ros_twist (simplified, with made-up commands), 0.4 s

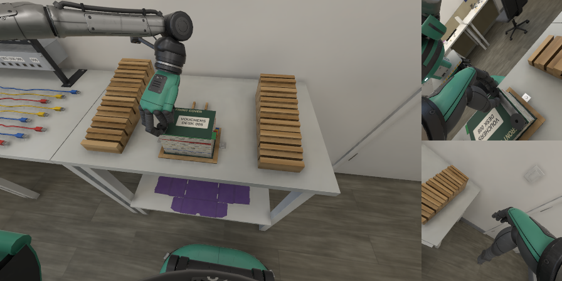R 404 -404 258, 1 1 -100, 100 0 1, 96, tips 15 -12 123, 21 106 124, 4 106 125, -13 107 122, -28 104 102. L 430 188 126, -1 0 -100, 95 -31 -1, 27, tips 16 -26 125, 24 -69 126, 6 -69 126, -10 -43 56, -22 -42 51. Base. Head 8 45. Camera 143 11 464, 59 10 -80, 14 -99 -2

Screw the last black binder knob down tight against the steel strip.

right_twist: {linear: {x: 0.000, y: 0.000, z: 0.000}, angular: {x: 0.00, y: 0.00, z: 0.00}}
right_gripper: {position: 0.096}
right_thumb: {thumb_x: 0.000, thumb_y: 0.000, thumb_z: 0.000}
right_index: {index_x: 0.000, index_y: 0.000, index_z: 0.000}
right_middle: {middle_x: 0.000, middle_y: 0.000, middle_z: 0.000}
right_ring: {ring_x: 0.000, ring_y: 0.000, ring_z: 0.000}
right_little: {little_x: 0.000, little_y: 0.000, little_z: 0.000}
left_twist: {linear: {x: 0.000, y: 0.001, z: -0.002}, angular: {x: 0.01, y: -0.01, z: 1.93}}
left_gripper: {position: 0.028}
left_thumb: {thumb_x: 0.000, thumb_y: 0.003, thumb_z: 0.000}
left_index: {index_x: 0.000, index_y: 0.001, index_z: -0.001}
left_middle: {middle_x: 0.000, middle_y: 0.003, middle_z: 0.000}
left_ring: {ring_x: 0.000, ring_y: 0.004, ring_z: 0.011}
left_little: {little_x: 0.000, little_y: 0.003, little_z: 0.006}
cmd_vel: {linear: {x: 0.000, y: 0.000}, angular: {z: 0.000}}
head: {pan: 0.00, tilt: 0.00}
